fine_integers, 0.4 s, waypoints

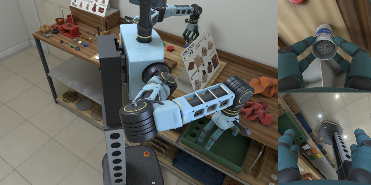R 243 -419 314, 0 0 -100, -95 -31 0, 112, tips 19 -66 131, 19 66 131, -19 66 131, -19 -66 131. L 524 550 145, 0 1 -100, 97 24 0, 33, tips 19 24 131, 19 -25 131, -19 -25 131, -19 23 131. Base. Camera -139 -848 966, 15 72 -67, 98 -19 2
24323,-41942,31416,-25457,18405,19,11170,1858,-6595,13112,1857,6586,13115,-1857,6578,13118,-1857,-6579,13117,52412,54951,14549,-19401,-24672,-84,3340,1864,2413,13112,1857,-2548,13141,-1857,-2459,13093,-1857,2347,13077,0,0,0

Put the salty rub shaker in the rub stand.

24148,-41996,31433,-25452,18404,-13,11170,1858,-6583,13117,1857,6567,13123,-1857,6567,13123,-1857,-6567,13123,46925,48180,21541,-17915,-25797,-46,1740,1873,1154,12698,1857,-413,12417,-1857,-462,12490,-1857,534,12469,-14,1,-2
